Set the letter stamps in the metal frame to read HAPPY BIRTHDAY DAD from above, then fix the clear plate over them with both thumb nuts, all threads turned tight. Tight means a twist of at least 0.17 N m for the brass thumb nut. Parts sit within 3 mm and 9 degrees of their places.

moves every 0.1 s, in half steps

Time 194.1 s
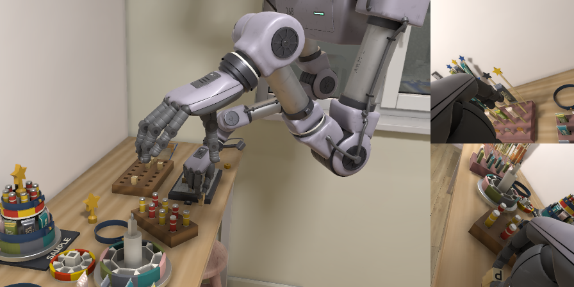C520 R497636526498600496436495423003t514533624i521558625m505544570r489540562l473538557e584557563 L491558397484599494592517535096t515512623i526395624m505394625r484394622l460398603e568569443

R497436518500478500500t503515496i499486495m500500497l500500498
R488452544500460500500t504514496m500500497r500500497l500500498
R483472569500444500500
R478488591500432500500m500500497r500501497l500501498
R476498601500428498500
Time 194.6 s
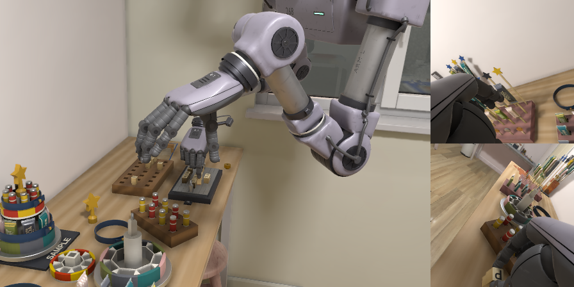C520 R494628542500600496479496402003t514533624i521558626m505544566r488541558l473538554e569550593 L492558397484599494592517535096t515512623i526395624m505394625r484394622l460398603e568569443

R474500607500428498500m500500497r500501498l500501498
R472500609500428498500
R474500609500426498500
R472500605500428500500m500501499r500501499l500501498
R476500597500428500500
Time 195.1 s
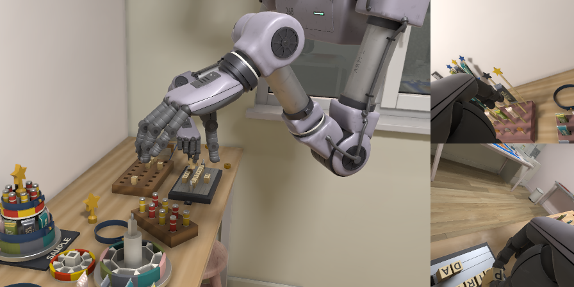C520 R487627571502600497546497411004t514533624i521558626m505544563r488542556l472540551e540539611 L491558397484599494592517535096t515512623i526395624m505394625r484394622l460398603e568569443

R479502587500428498500
R486510557500432498500
R491522532502438500500
R495538514502454500500
R500550504502472500500
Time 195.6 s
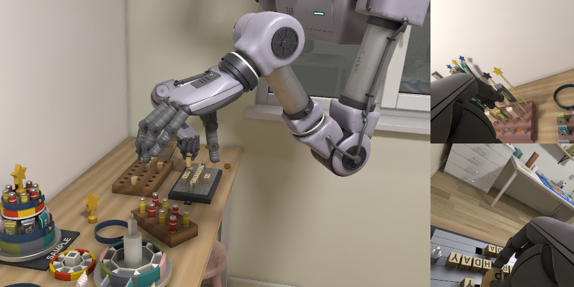C520 R484633583504600498585496447004t514533624i521558626m505545563r488542556l472540551e531549600 L491558397484599494592517535096t515512623i526395624m505394625r484394622l460398603e568569443

R502542498502486500500
R500526496
R498512500
hold
hold
